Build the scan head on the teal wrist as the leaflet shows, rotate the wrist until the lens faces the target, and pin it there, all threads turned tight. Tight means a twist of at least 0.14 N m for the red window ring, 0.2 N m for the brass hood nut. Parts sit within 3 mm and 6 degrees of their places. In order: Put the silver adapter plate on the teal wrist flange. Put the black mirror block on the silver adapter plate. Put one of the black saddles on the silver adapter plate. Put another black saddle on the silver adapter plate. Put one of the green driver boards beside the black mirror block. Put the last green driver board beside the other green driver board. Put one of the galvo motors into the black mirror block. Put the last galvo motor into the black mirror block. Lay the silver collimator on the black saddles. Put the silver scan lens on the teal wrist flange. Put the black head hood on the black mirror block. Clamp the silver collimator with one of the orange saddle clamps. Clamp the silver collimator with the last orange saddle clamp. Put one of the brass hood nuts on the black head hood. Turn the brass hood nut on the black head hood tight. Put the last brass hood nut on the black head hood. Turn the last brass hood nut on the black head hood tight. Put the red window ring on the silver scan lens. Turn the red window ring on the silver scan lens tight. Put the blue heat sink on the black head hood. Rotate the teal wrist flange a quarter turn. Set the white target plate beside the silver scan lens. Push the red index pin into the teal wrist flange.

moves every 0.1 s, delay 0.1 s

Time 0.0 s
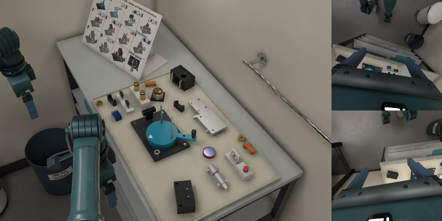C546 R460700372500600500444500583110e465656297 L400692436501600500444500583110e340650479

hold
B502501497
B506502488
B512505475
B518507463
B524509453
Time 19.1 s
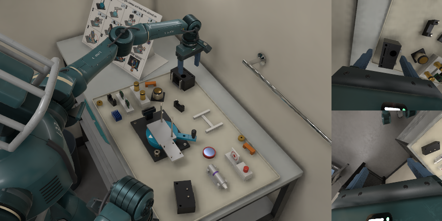C546 R486700333500600500511500599110e441656273 L524753550501600499421500438078e461690511

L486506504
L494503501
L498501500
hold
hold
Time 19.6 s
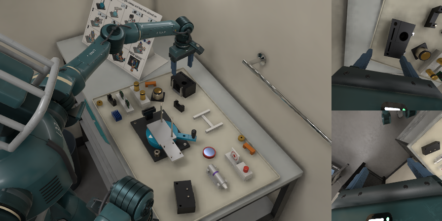C546 R486700333500600500512500599110e441656273 L518756552501600500421500438078e453690515

hold
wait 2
L501499493
L502498484
L504497471500501500500
L505496461499502500500
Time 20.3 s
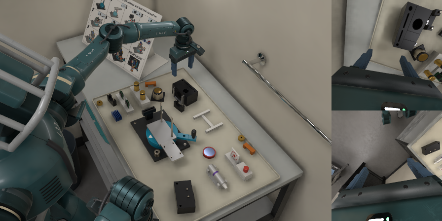C546 R486700333500600500512500599110e441656273 L519755549501600500421500438078e452690516

L506497460
L505500466500501500500
L503503477500501500500
L501505487
L500504495499500500500
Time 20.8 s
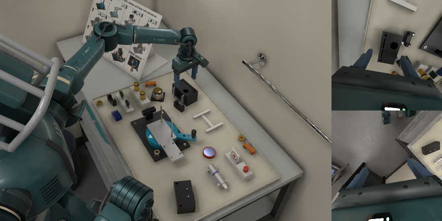C546 R486700333500600500512500599110e441656273 L522755530501600500420501440078e448690518

hold
hold
hold
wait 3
L500504500
L500508500
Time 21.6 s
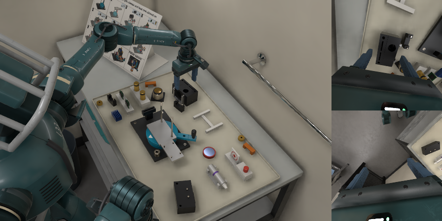C546 R486700333500600500512500599110e441656273 L522756529501600499420500440078e448690518

L500513500
L499517499
L499516500
L500513500
L500508500
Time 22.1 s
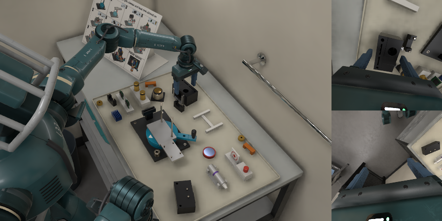C546 R486700333500600500512500599110e441656273 L521763529501600499420500440078e449691517

L500505500
L500502500
hold
L500500500500499500460
L500500500500499500460
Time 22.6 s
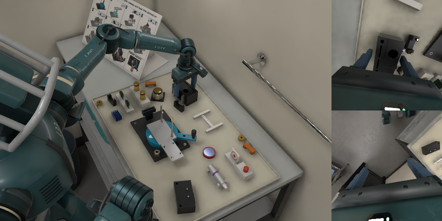C546 R486700333500600500512500599110e441656273 L521765529501600499420500440078e449692517

L500500500500500500460
L500500500500501500460
L500500500500500500460
L500500500500500500490
L500500500500500500490
L500500500500500500490
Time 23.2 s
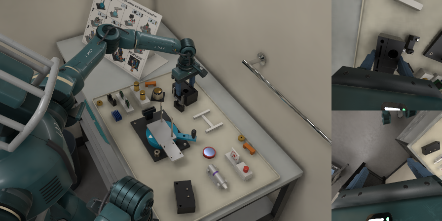C546 R486700333500600500512500599110e441656273 L521765529501600499420500440058e449692517

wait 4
L500494500
L500487500
L501475498e496492500
L499466495
L496452487500501500500
L492444478500502500500
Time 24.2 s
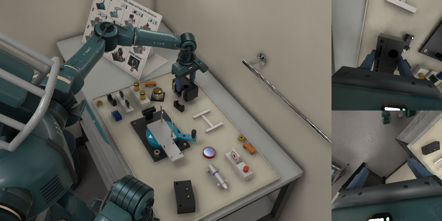C546 R486700333499600500512500599110e441656273 L521754528501600499420500440058e446689518

L488445467500503499500
L484452459500504500500
L481459452500504500500
L479464447500504500500
L478468444500504500500
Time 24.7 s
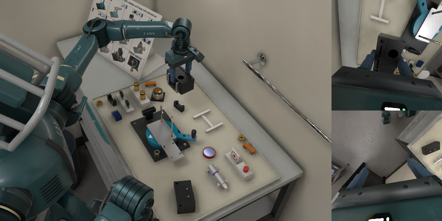C546 R486700333499600500512500599110e441656273 L512729507501600500416501445058e439688521

L478470443499504500500
L477476443499504501500
L478483445500504501500
L482496454e507490497
L486507466499502500500e505495498
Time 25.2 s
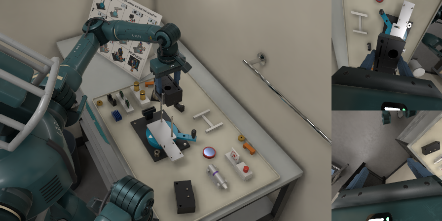C546 R486700333499600500512500599110e441656273 L502718480501600500413501451058e441686520

L492511481499501500500e501500500
L497511492
L499505498
hold
hold
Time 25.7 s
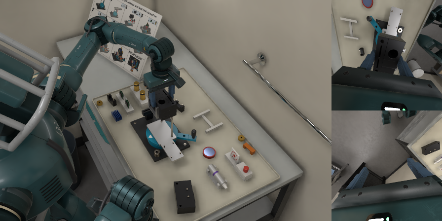C546 R486700333500600500511500599110e441656273 L498723471501600500412501452058e442685519

L500498499
hold
hold
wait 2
L500500499
L500502499
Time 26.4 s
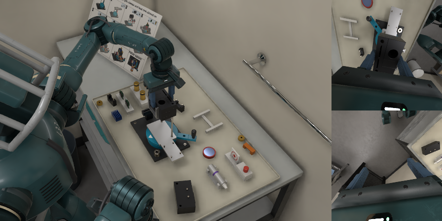C546 R486700333500600500512500599110e441656273 L498724471501600500412501452058e442685519

L499502500
L499502500
L499502500
L500501500
L500501499
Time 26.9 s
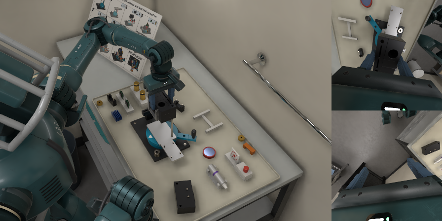C546 R486700333500600500512500599110e441656273 L498726471501600500412501452058e442686520

L500502499
L500504499
L500503499
hold
hold
